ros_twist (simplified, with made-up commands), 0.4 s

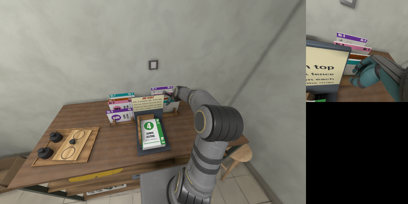R 550 -55 179, 8 38 -92, 84 -52 -14, 13, tips 13 27 104, 18 52 105, 4 52 105. Base. Camera 22 145 695, 73 -13 -67, -17 -99 0

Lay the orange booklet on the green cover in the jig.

twist: {linear: {x: 0.156, y: -0.034, z: 0.010}, angular: {x: 0.12, y: -0.44, z: 0.73}}
gripper: {position: 0.013}
thumb: {thumb_x: 0.000, thumb_y: 0.000, thumb_z: 0.000}
index: {index_x: 0.000, index_y: 0.000, index_z: 0.000}
middle: {middle_x: 0.000, middle_y: 0.000, middle_z: 0.000}
cmd_vel: {linear: {x: 0.000, y: 0.000}, angular: {z: 0.000}}
